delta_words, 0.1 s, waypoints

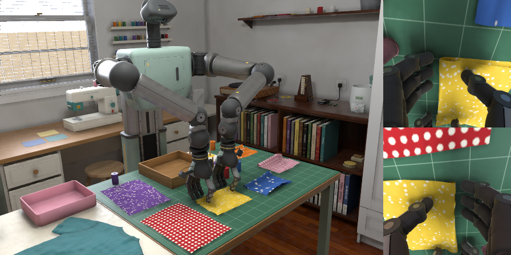R 20 599 1183, 3 100 3, -67 0 74, 39, tips 0 -29 145, 23 28 147, 0 28 147, -23 28 146. L 118 599 1272, -4 100 -4, 68 0 -73, 39, tips 0 29 145, 23 -28 147, 0 -28 147, -23 -28 147. Base. Camera 624, -1 27 96, 100 4 0

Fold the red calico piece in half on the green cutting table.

R left 1 up 1 away 1 tipaway 0 close 1t500500500i500500500m500499500r500500500 L left 1 up 1 away 1 open 1t500499500i500500500m500500500r500501500 B500500500
